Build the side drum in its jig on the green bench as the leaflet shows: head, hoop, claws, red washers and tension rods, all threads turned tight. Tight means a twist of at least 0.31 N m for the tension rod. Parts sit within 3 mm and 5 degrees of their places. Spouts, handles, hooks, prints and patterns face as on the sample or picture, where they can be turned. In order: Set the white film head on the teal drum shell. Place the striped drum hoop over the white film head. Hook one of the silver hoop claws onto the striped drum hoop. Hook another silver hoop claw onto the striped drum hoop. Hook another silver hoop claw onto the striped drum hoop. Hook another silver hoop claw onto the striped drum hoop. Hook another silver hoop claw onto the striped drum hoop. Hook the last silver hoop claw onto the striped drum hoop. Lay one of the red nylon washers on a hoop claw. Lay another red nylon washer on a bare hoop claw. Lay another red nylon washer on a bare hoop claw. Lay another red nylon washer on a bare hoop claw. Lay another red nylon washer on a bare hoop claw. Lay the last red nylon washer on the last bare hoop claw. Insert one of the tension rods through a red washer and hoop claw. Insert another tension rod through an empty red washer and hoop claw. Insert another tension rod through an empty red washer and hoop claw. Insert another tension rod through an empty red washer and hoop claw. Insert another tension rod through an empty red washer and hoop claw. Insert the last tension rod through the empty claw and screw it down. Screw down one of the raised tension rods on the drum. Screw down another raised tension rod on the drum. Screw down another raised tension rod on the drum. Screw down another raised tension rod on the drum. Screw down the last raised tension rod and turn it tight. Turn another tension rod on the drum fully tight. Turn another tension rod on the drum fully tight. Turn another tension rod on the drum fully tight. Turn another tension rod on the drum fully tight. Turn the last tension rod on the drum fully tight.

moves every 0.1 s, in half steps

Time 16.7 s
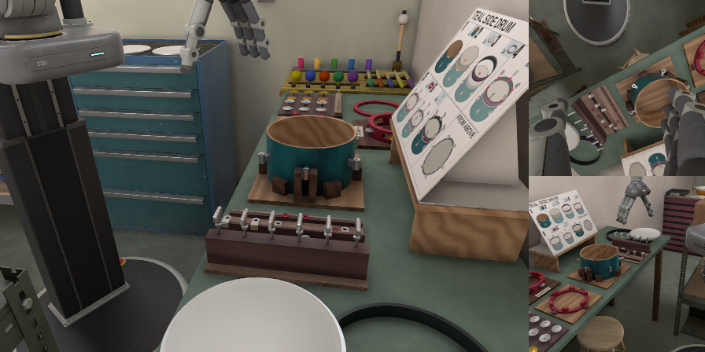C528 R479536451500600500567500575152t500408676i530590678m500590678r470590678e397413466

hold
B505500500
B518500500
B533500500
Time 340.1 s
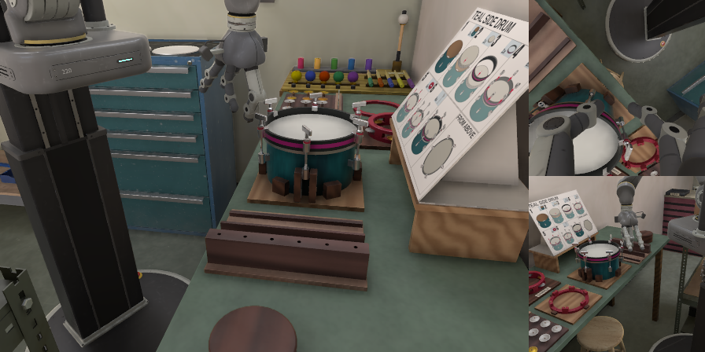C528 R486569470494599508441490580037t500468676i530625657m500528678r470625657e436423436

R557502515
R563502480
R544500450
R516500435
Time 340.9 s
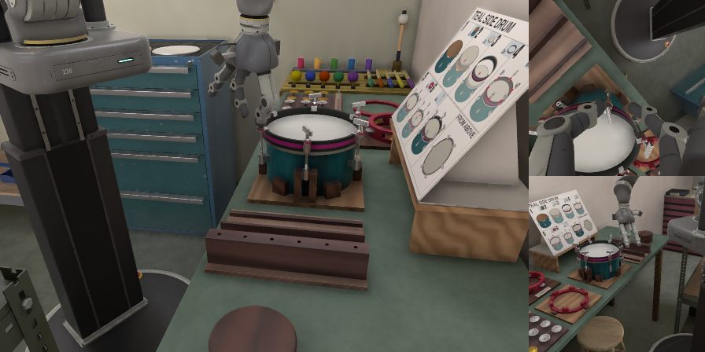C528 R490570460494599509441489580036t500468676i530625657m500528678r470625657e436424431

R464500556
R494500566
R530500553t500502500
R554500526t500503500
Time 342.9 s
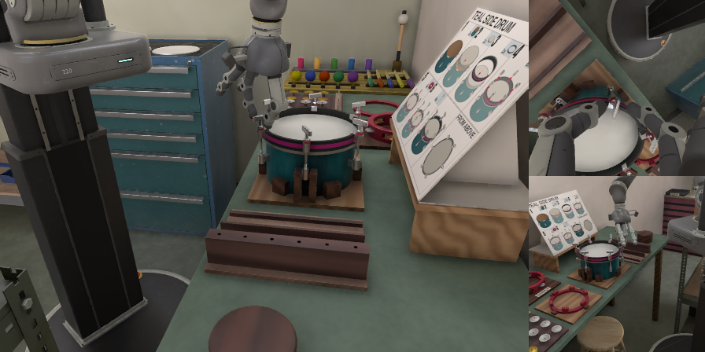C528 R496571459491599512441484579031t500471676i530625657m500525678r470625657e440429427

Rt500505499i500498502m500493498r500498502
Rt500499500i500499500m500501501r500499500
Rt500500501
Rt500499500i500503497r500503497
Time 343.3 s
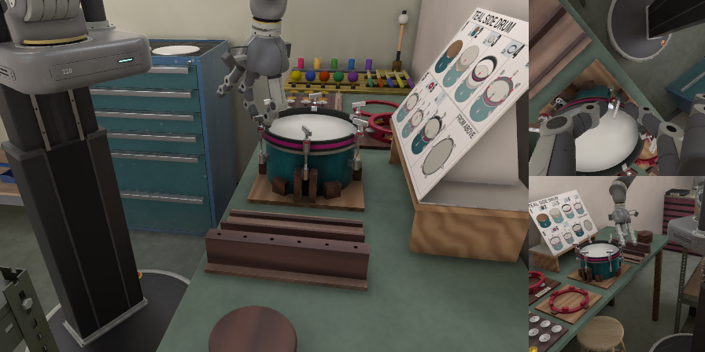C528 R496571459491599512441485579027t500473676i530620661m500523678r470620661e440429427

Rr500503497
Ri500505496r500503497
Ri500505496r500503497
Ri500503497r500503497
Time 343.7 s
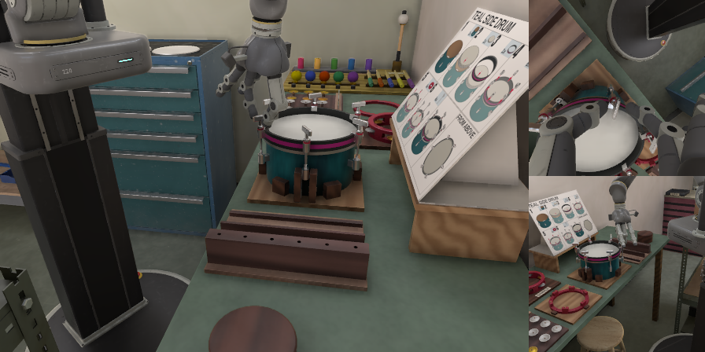C528 R496571459491599512441485579028t500473675i530624658m500524678r470619662e440429427

Ri500501499r500503497
R500500500500502500500t500504500m500495500r500506494
R500500500500506500500
R500500500500508500500m500495500
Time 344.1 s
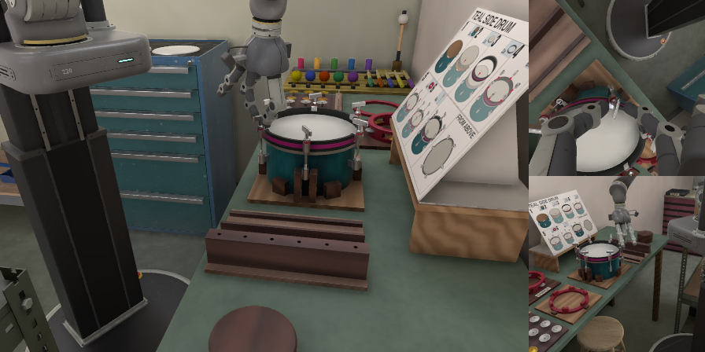C528 R496571459491599513443485581023t500475675i530623659m500521678r470618663e440429427

R500500500500510500500t500504501m500495500
R500500500500512500500t500504501m500495500
R500500500500512500500t500504500m500495500
R500500500500510500500t500506500m500495500
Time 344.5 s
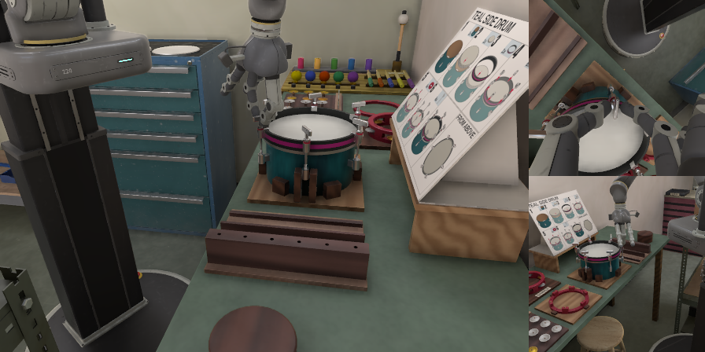C528 R496571460492599513450485585013t500479676i530623659m500516678r470619662e440429428

R498500499500510500500t500506500m500495500
R498500499500514500500t500505500m500495500
R500500500500522500500m500494500
R500500500500532500500t500506497i500501499m500491496r500505495
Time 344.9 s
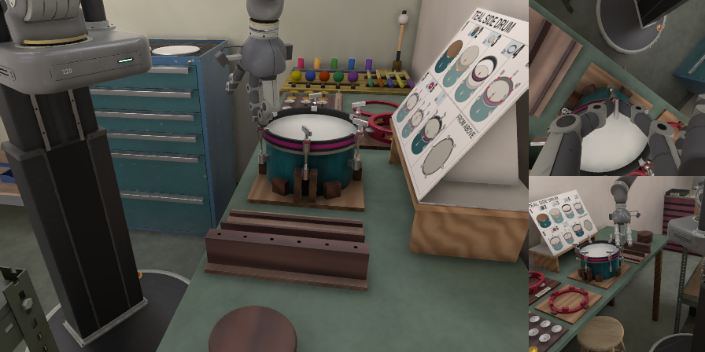C528 R496571459494599514464485592004t500484676i530623659m500511679r470619662e439428428

R498500499500548500500t500517492i500498502m500476487r500502498
R498500499501564498500t500526486i500494505m500462476r500499501
R497500501501582498500t500528485i500491507m500460473r500495504
R497498501500592500500i500491507m500460473r500494504
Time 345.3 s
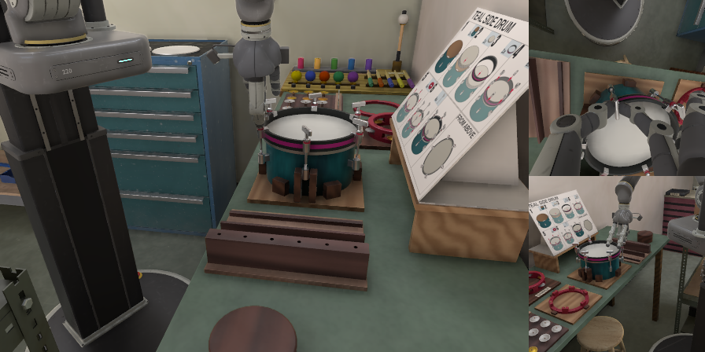C528 R496571459503599515517484597001t500486675i530613666m500510678r470615665e437424433

R497498501500584500500i500494504r500494504
R499498502500576500500i500497502r500495504
R497498501500572500500m500460474r500493505
R499498502500572500500
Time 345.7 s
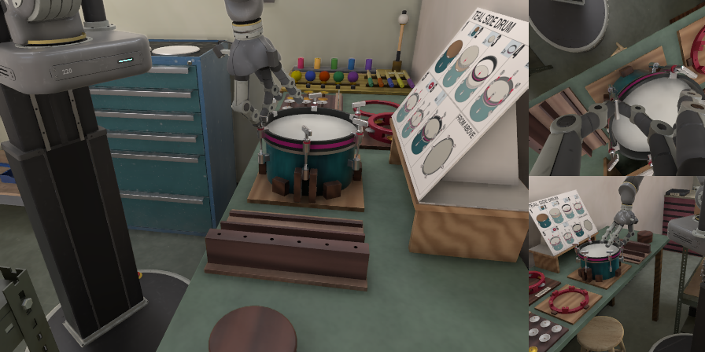C528 R496571460511599511569484571001t500486675i530606672m500510678r470607671e435421442

R499498502500570500500r500498501
R499498502500570500500
R497498501500572500500
R499498502500572500500i500502499r500499501
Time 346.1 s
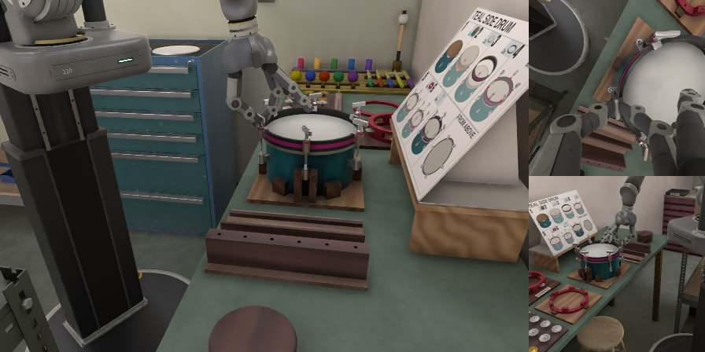C528 R496571460515599504596484524001t500486675i530606672m500510678r470606671e434418453

R500498500500572500500r500497502
R500498500500572500500r500498501
R499498502500572500500r500501499
R499498502500572500500r500501499
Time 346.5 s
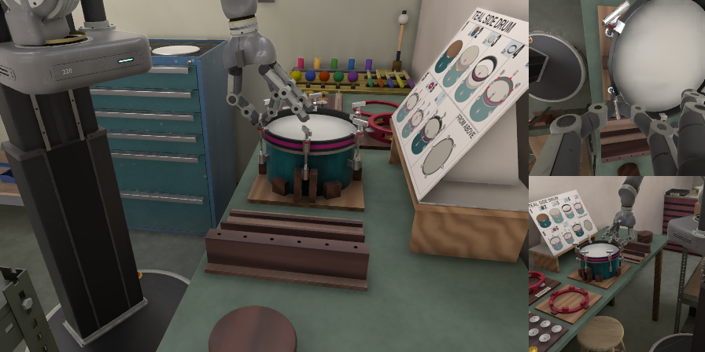C528 R496571460515599497596484476001t500486675i530607671m500510678r470604672e435418465

R499498502498572499500m500459473r500498501
R499498502497572501500
R500498500499572502500r500496502
R500498500500572500500e505512554
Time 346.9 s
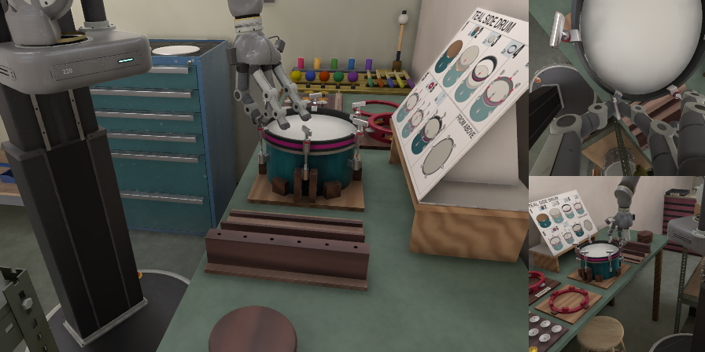C528 R496571460510599488564485425001t500486675i530608671m500510678r470601674e436420477

R500498500500574500500
R500498500500574500500r500497501
R500498500498572499500
R500498500498572499500
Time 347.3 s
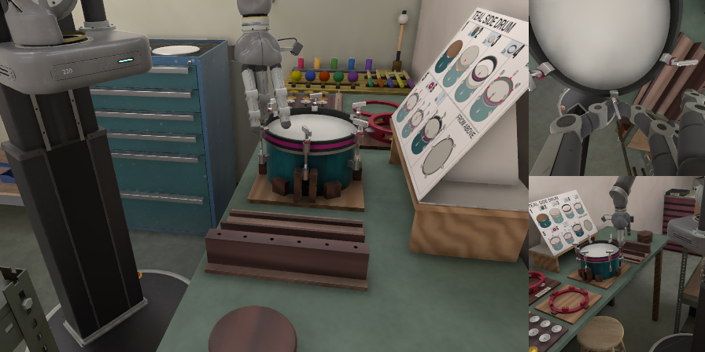C528 R496571460502599484515484402001t500486675i530608671m500510678r470598675e438423487

R500498500500574500500r500497501
R498498499500574500500
R498498499500572500500
R498498499500574500500
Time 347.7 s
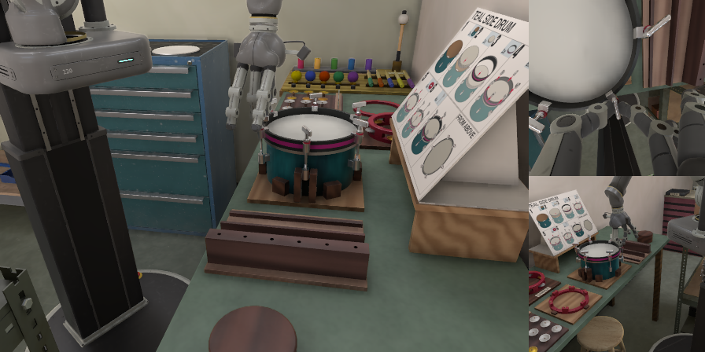C528 R496571460494599486460485410001t500486675i530608671m500510678r470595676e441428494

R498498499500574500500
R498498499500572500500
R498498499500572500500
R498500499500574500500
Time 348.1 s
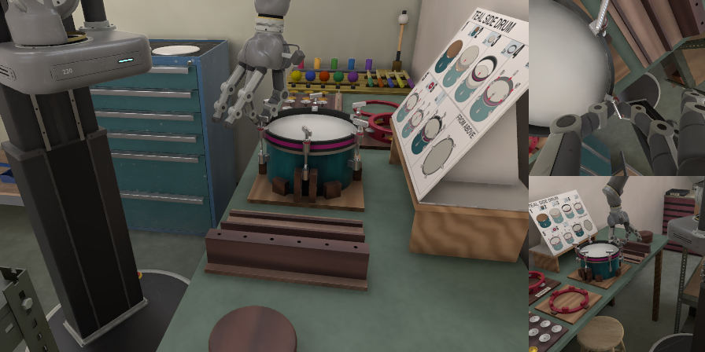C528 R497571460487599492419485444002t500486675i530608671m500511678r470595676e444432499

R498498499500574500500
R498498499500574500500
R499500497500576500500
R498500499500498500500t500528486m500453470r500499500
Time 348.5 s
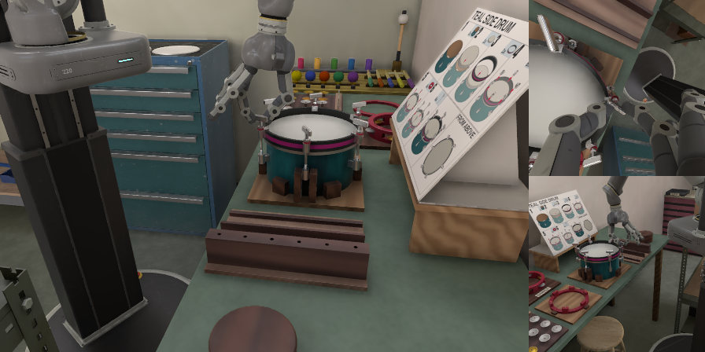C528 R496571460485599498403485483011t500483676i530608671m500518680r470595676e447436502

hold
hold
R501500498
hold
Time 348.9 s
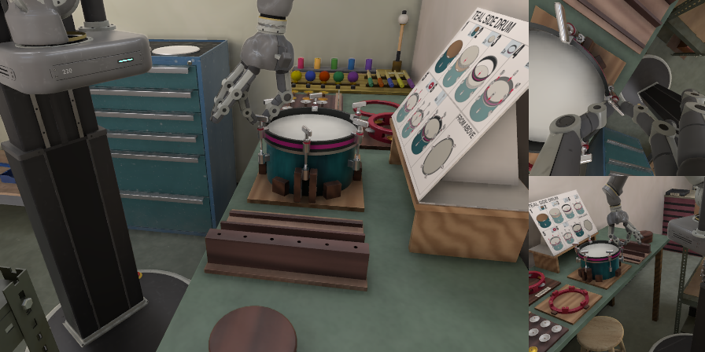C528 R496571460485599496406485470008t500484676i530608671m500516680r470594676e446435501

hold
R501500498500504500500
hold
Rt500523489m500458475
R501500498500498500500t500510496m500481492
